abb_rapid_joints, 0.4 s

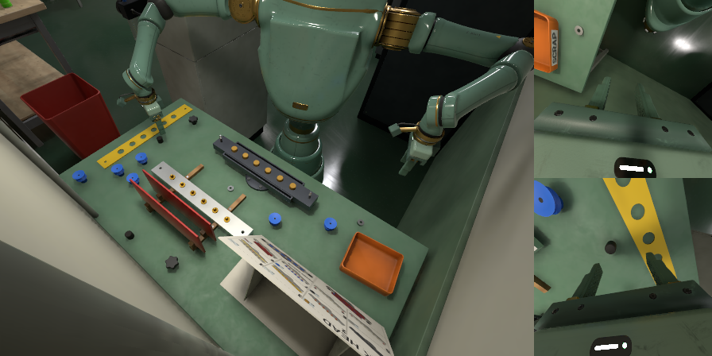R joints 19 85 -39 99 103 -79 -107, 343 -520 918, 0 0 -100, -60 -80 0, 77. L joints 115 83 -121 126 -123 96 -80, 341 374 1030, 0 0 -100, -100 8 0, 42. Torso joints 399. Base. Camera 955 120 1657, -56 -17 -81, -31 95 2
T_ROB_R: MoveAbsJ [19.4,85.4,-39.3,99.3,103.3,-79.2,-107.5], vmax, fine, tool0;
T_ROB_R: g_MoveTo 77.5;
T_ROB_L: MoveAbsJ [115.1,82.5,-120.6,126.2,-122.9,95.9,-80.3], vmax, fine, tool0;
T_ROB_L: g_MoveTo 42.4;
Set_torso [399.3];
Set_base [0.0,0.0,0.0];

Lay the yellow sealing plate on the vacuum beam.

T_ROB_R: MoveAbsJ [18.3,83.1,-38.6,84.2,106.2,-76.5,-139.7], vmax, fine, tool0;
